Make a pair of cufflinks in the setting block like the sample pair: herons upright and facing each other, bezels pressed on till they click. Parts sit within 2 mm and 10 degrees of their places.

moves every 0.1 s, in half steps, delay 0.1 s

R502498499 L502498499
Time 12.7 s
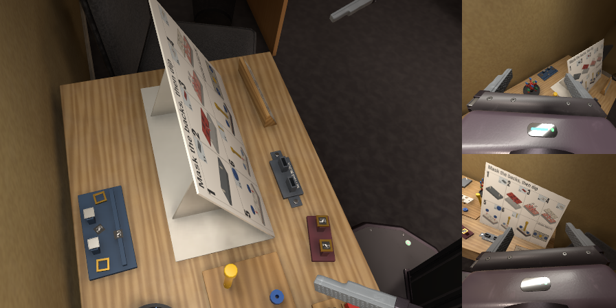C558 R547610402416541465450464578110e665619452 L524601261415533542545502589110e630628206

B501497501
R503500501 B502488505
L503498503 B504477510
B507465515
B509456518
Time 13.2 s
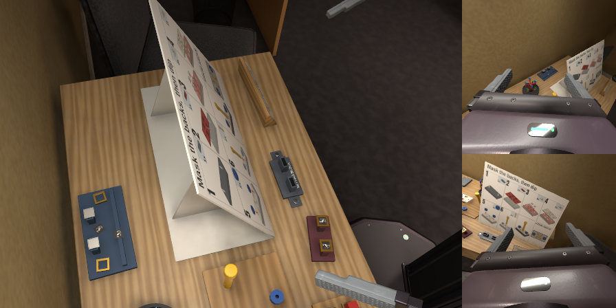C558 R545610405416541463448463577110e662619457 L525601263415533540543502590110e631627210

B511448521
B512444523
B512441525
B512441525
B512444524
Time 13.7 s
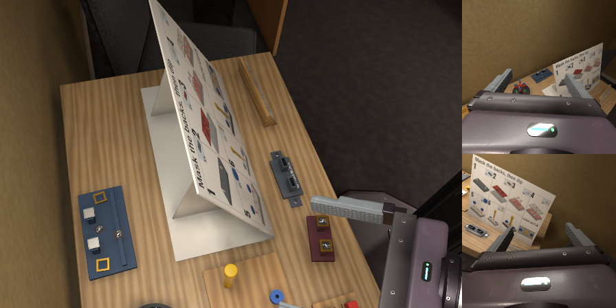C558 R534611427420541456442464573110e648619486 L527601284412534532535502594110e637627237

B511448522
B509454519
B507463516
B506473511
B503484507
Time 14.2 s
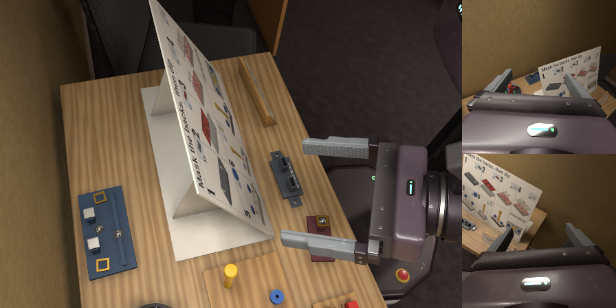C558 R524611444424541450436464568110e632619512 L527600301409534526528503596110e641628263

hold
hold
hold
hold
hold
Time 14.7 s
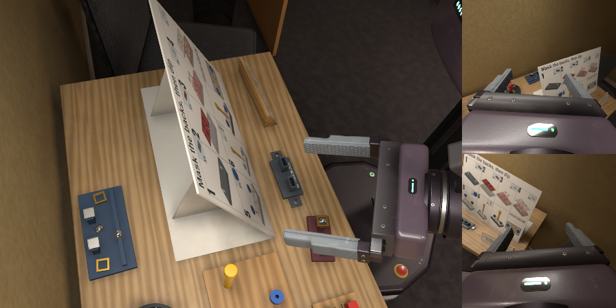C558 R524610443424541450436463567110e630619515 L528601300409533525527502596110e642628267

hold
hold
hold
hold
L500506500502504499460
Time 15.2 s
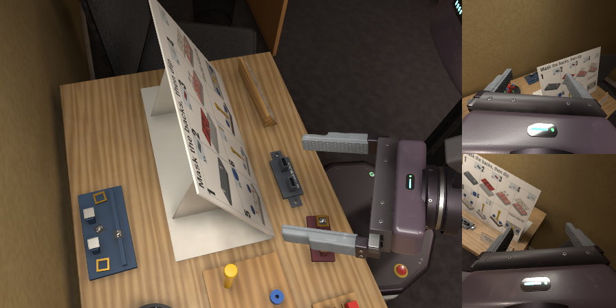C558 R523611444424541450436464568110e630619515 L528601301409534525527502596110e642628267

L494516502506512498460
L489530504510522494460
L484544504516532492460
L477560507521542487460
L475568508525550486460
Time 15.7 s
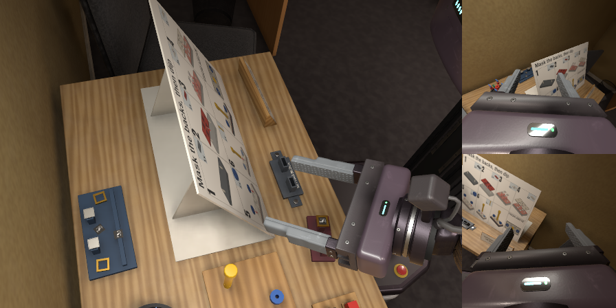C558 R523611444424541450436464568110e630619515 L524609302418535546546491588069e641628267

L478560504521544487462
L486546501517534489500
L491538504513528490500e460462486
L493538503512528491500e444478494
L491536504512526491500
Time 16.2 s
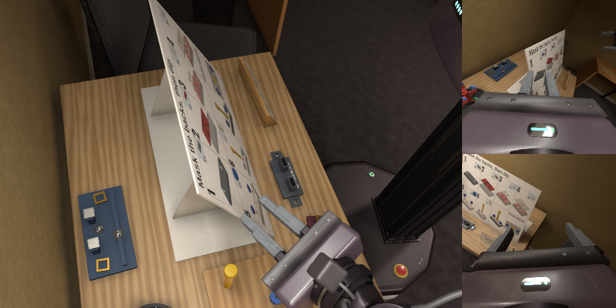C558 R523611444424541450436464568110e630619515 L519624303444532577571471564023e633617262

L491534504511524489500
L493534503509524490500
L494528502508522493500
L495520504506516493500
L498514505504514494500e446476515
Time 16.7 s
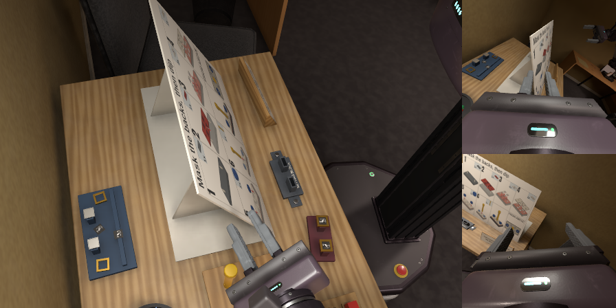C558 R523611444424541450436464568110e630619515 L516632303465527590580459544023e614613264

L500514504503512497500e451470511
L500514504503512497500e450464515
L498514507504512494500e447458519
L498514505504510494500e445456519
L499516503503510497500e446454526
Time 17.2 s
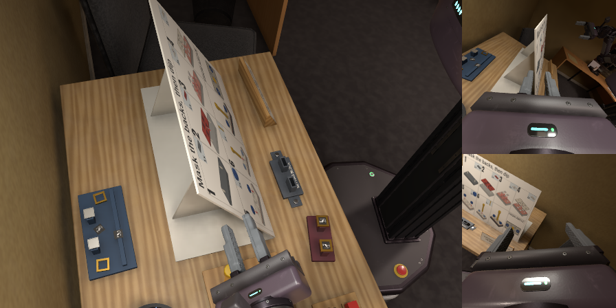C558 R523611444424541450436464568110e630619515 L514636304477525594583454532023e601604267

L497512499501508497500e450456526
L499510498501508497500e460464524
L502512499503508497500
L502512499502508495500
L503508501501506497500
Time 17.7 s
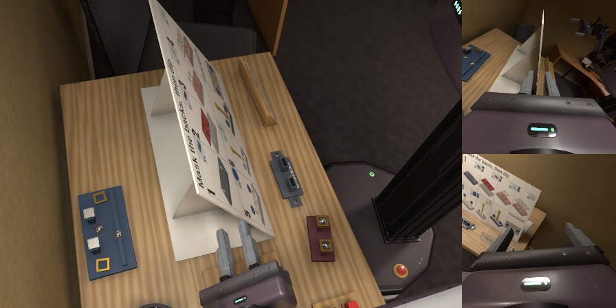C558 R523611444424541450436464568110e630619515 L513640303485523596584451524023e590594273

hold
hold
hold
hold
L503500501
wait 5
L505496502
